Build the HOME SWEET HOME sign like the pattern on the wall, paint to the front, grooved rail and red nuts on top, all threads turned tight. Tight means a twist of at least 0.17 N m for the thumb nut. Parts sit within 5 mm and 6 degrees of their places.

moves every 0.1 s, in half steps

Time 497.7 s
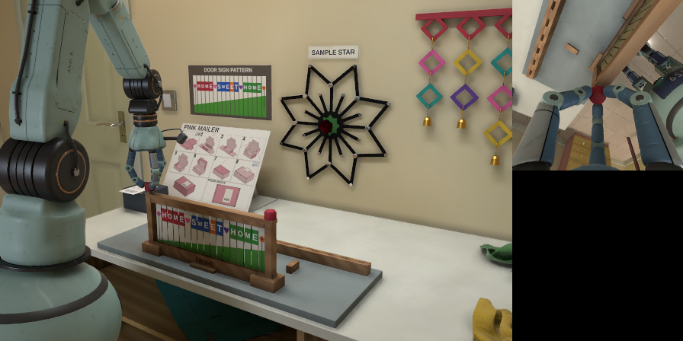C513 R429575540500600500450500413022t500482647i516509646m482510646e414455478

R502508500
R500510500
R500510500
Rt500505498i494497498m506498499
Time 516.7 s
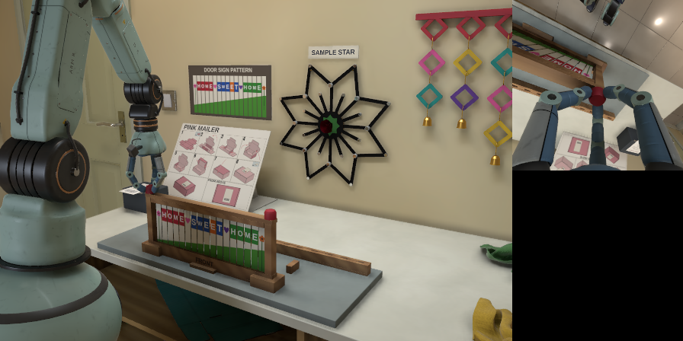C513 R428578540500600500429500571020t500482645i515509645m484510645e414455480

R500500500500610500500
R502500498500610500500
R502500498500610500500
R500500500500610500500
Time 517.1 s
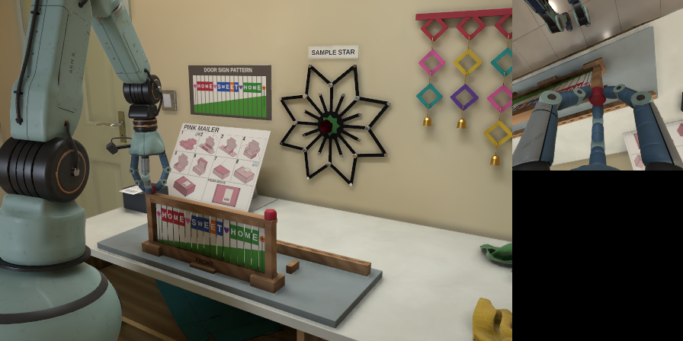C513 R428578540500600500503500600020t500482645i515509645m484510645e414455480

R500500500500610502500
R502500500500610502500
R502500500500610500500
R500500500500610500500
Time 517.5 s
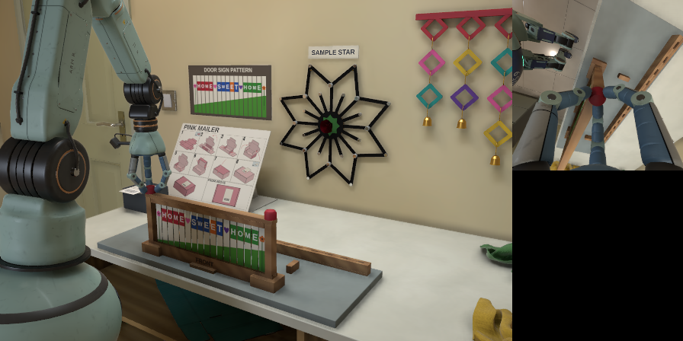C513 R428578540500600500575500566020t500482645i515509645m484510645e414455480

R500500500500610500500i478489487m522485486
R500500500500608500500
R500500500500610500500
R500500500500610500500
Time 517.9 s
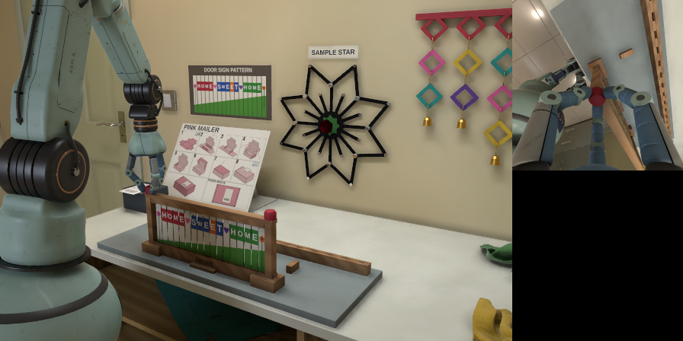C513 R429578540500600499599500490020t500482645i515509645m483509646e414455480

R500500500500610500500
R500500500500610500500
R500500500500610502500
R498500500500608500500
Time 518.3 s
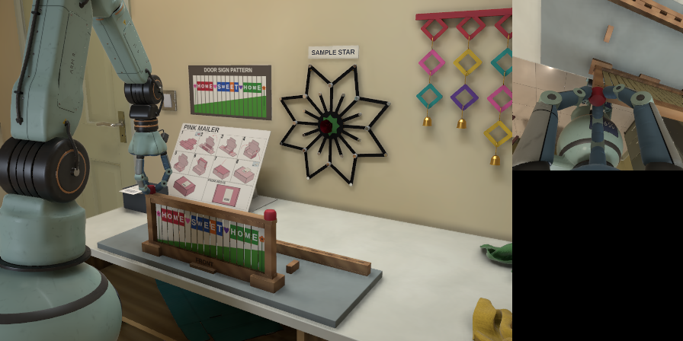C513 R429578540499600499569500427020t500482645i515509645m484510646e414455480

R500500500500610500500t500511495i485493492m516488491
R500500500500602500500i484494492m514488491
R500500500500564500500t500513494i480495490m516486490
R500500500500484500500t500514493i477495488m515485489
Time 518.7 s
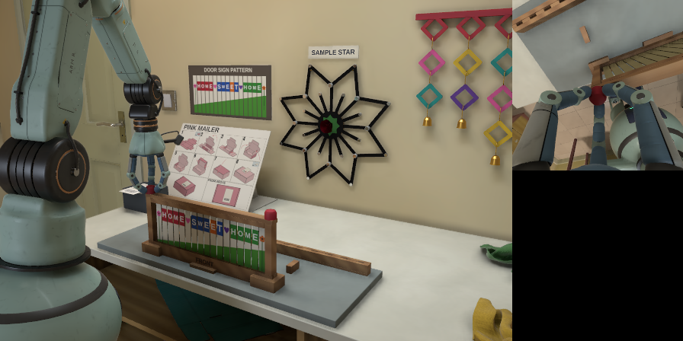C513 R428578540500600500510500401021t500481645i518506645m486511645e414455480

Ri476496488m514484489
hold
Ri479494489m517486489
hold
R500500500500504500500t500516492i477493487m519484487
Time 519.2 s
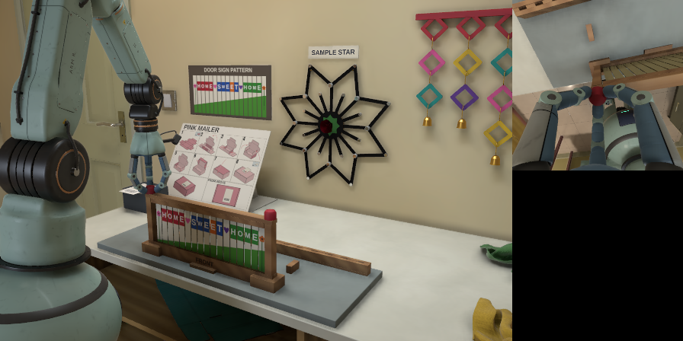C513 R429578540500600500524500403021t500481645i516508645m484510645e414455480

R500500500500512500500t500517492i475492486m520483486
R500500500500520500500
R500500500500526500500
R500500500500526500500
